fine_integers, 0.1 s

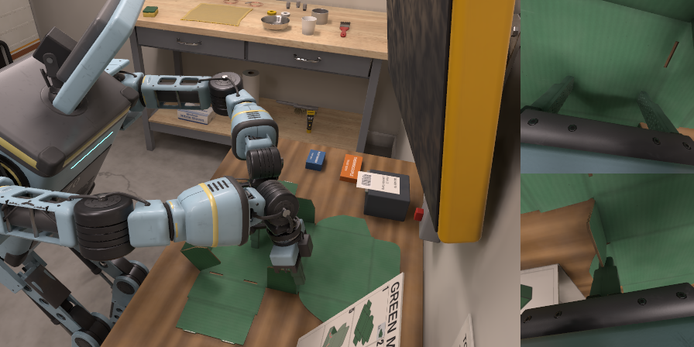R 719 -99 61, 30 1 -95, -3 100 0, 0. L 585 66 15, 1 0 -100, 0 100 0, 100. Base. Camera 802 -722 803, -22 77 -60, 95 30 3
71902,-9916,6099,-489,28351,24,0,58463,6575,1484,36,31326,7,9959,0,0,0

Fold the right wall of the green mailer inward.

70290,-10070,7201,-490,28428,26,26,58439,6600,-122,217,31383,163,9996,1,-6,1
